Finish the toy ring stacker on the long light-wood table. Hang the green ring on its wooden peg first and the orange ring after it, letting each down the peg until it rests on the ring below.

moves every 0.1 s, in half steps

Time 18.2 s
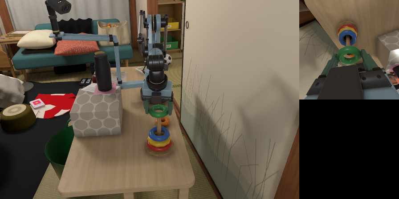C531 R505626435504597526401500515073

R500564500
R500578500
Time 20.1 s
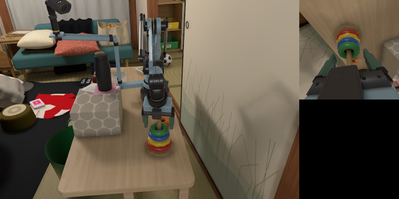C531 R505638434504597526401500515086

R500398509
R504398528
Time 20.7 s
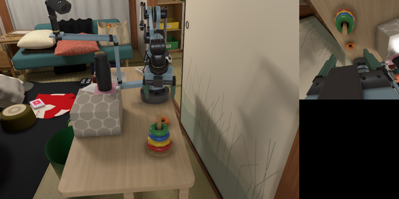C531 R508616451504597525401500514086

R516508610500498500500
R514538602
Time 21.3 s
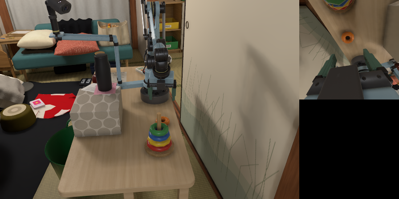C531 R510634474503597526401500512086

R503602519
R502588508
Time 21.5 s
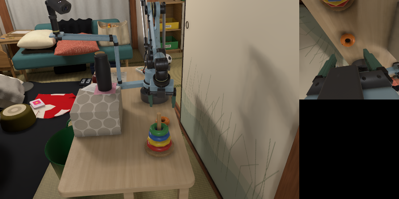C531 R511642475503597526401500512086

R500568504
R500538500
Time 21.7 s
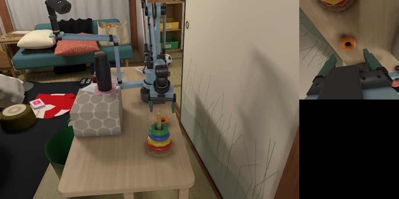C531 R511651476503596526401500512086

hold
hold
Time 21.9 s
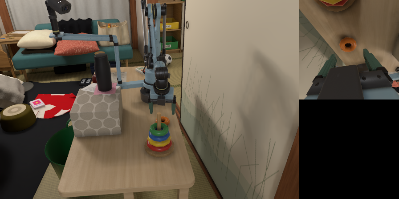C531 R511651476503597526401500512086

hold
hold
R498522501
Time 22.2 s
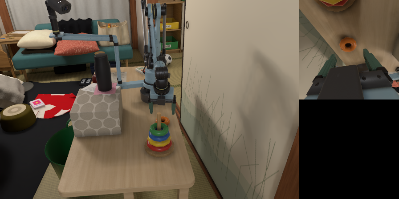C531 R511651476503597526401500512086

R498546501
R499558498
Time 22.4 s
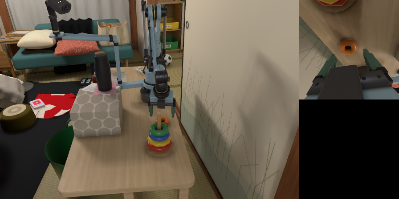C531 R511655476503597526401500512086

R499556498
R500544500
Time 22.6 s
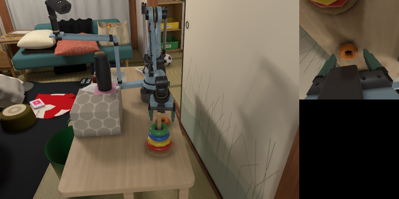C531 R511662476503597526401500512086

R500530500
R500516500
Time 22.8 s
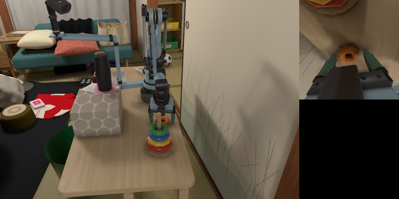C531 R511665476503597526401500512086

hold
hold
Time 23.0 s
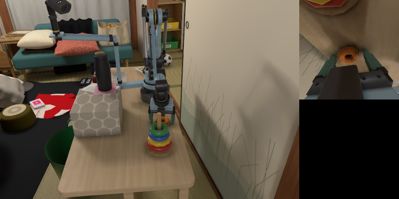C531 R511665476503597526401500512086

hold
R500500500500500500460
R500500500500500500460
R500500500500500500460
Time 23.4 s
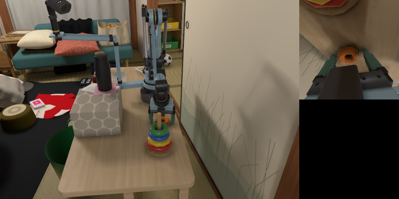C531 R511665476503597526401500512083

R500500500500500500460
R500500500500500500460
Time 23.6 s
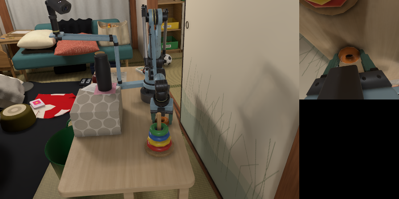C531 R511665476503597526401500512065

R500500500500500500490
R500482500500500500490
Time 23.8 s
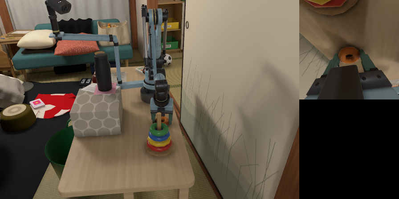C531 R511665476503597526401500512065

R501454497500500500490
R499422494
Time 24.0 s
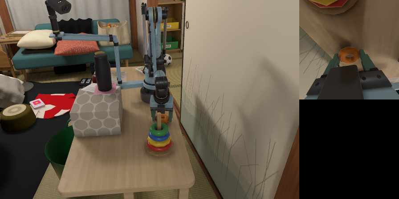C531 R511662476503597526401500512065

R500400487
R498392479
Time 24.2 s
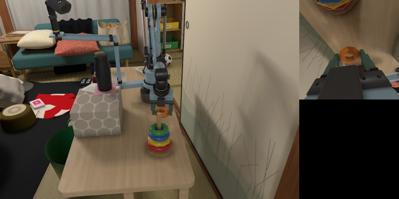C531 R511649474503597526401500512066

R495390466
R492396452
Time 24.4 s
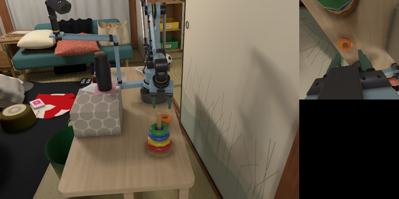C531 R510639471503597526401500512055

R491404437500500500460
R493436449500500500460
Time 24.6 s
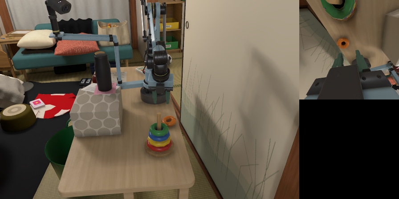C531 R509630464503597526401500512034

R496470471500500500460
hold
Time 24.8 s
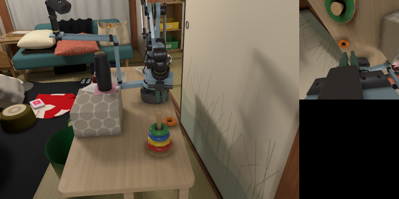C531 R509628463503596526401500512012

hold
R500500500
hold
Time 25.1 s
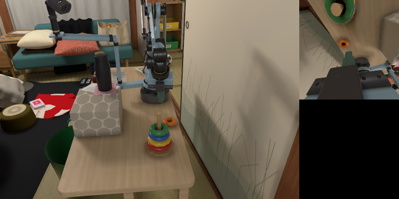C531 R509628463503596526401500512000

R507506510500502500540
R521516527500504500540
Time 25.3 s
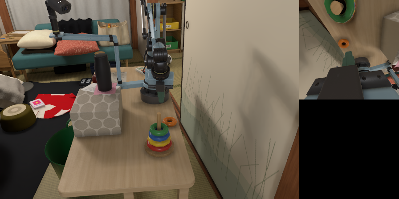C531 R509628463503597526401500513000

R535534545500508500540
R541552551500510500540
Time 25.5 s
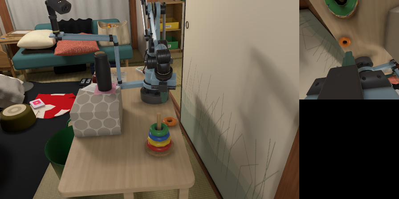C531 R513633468504597526401499516000

R538568545499512498540
R530578534499512498540
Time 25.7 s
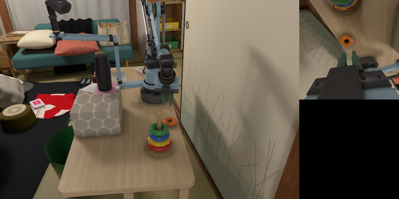C531 R517639473505597525402500520028

R519578522500510500540
R510566510500506500540
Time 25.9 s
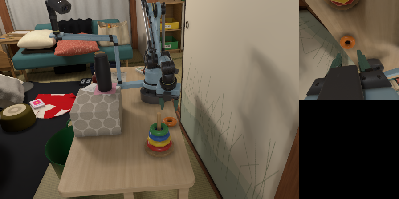C531 R519647474506597525403500523056

R503546505500502500538
hold
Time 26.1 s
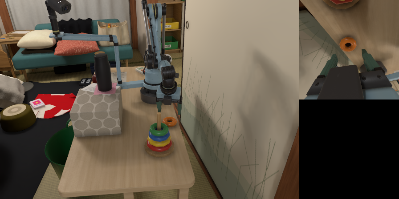C531 R519651475506597525403500523085

hold
hold
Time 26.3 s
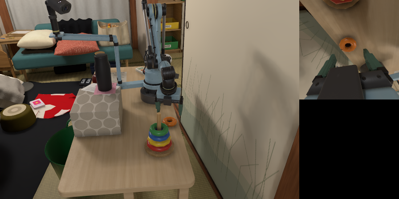C531 R519651475506597525403500523087

R500522500
R502546499
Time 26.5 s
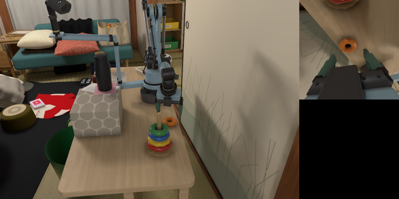C531 R519652475506597525403500523087

R502558499
R500554500
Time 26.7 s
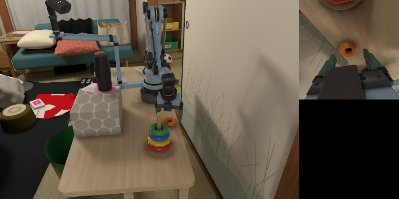C531 R519660475506597525403500523087

R500544500
R500532500
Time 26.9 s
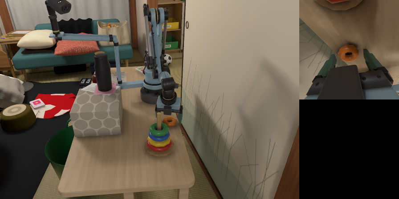C531 R519664475506597525403500523087

R500516500
hold
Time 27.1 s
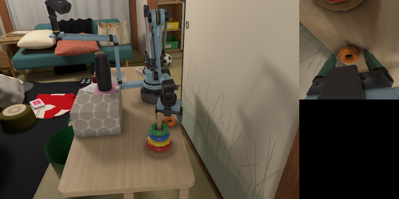C531 R519665475506597525403500523087

hold
R500500500500500500460
R500500500500500500460
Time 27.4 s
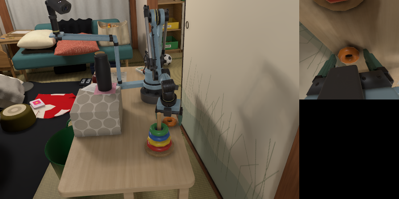C531 R519665475506597525403500523087

R500500500500500500460
R500500500500500500460
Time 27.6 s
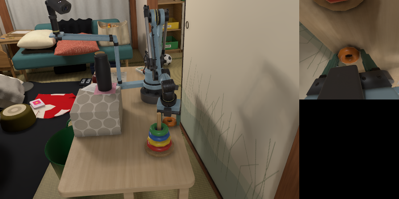C531 R519665475506597525403500523065

R500500500500500500460
R500500500500500500490
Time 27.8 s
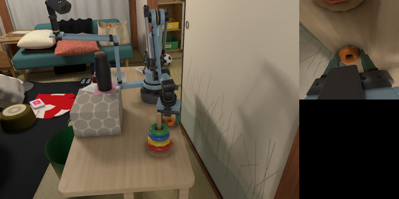C531 R519665475506597525403500523065

R500494500500500500490
R499468498500500500490
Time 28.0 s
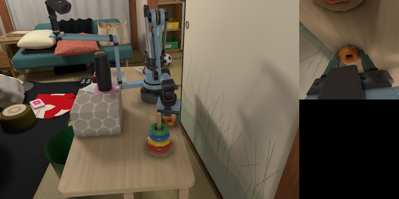C531 R519664475506597525403500523065

R498438496
R497408490
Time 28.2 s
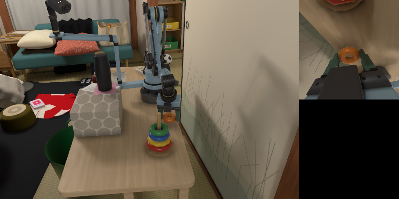C531 R519657474506597525403500523065

R496394484
R491386471
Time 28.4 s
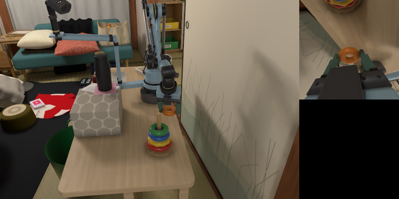C531 R518647472506597525403500523065

R485390460
R481398444
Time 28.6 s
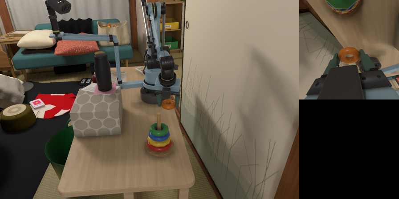C531 R517636468506597525403500523065

R476410431
R471428413
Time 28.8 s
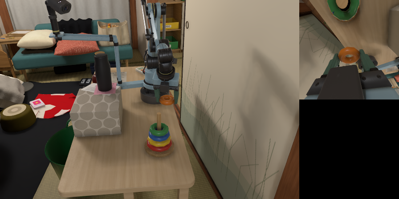C531 R515628461506597525403500523065

R467446402
R464464395
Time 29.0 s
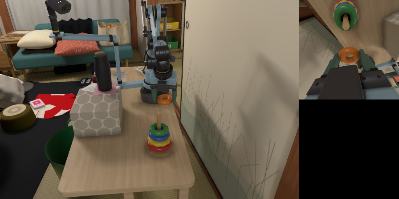C531 R511623452506597525403500523065

R465480396
R470494411
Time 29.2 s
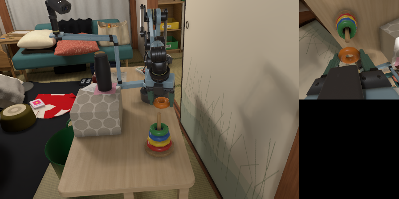C531 R508621442506596526403500523065

R478502430
R486504457
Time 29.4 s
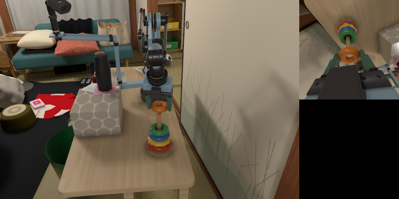C531 R506621436506597525403500523065

hold
hold
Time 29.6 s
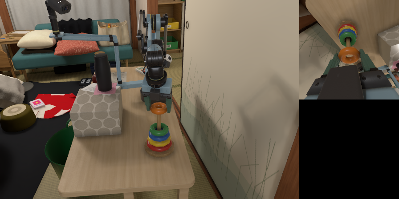C531 R506621435506597525403500523065

hold
R500508500
R500516500
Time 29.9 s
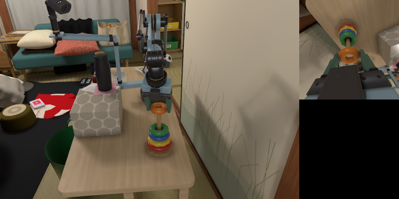C531 R506622435506597525403500523065

R500532500
R500546500
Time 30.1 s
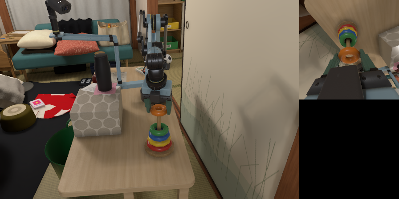C531 R506624435506597525403500523065

R500568500
R500578500
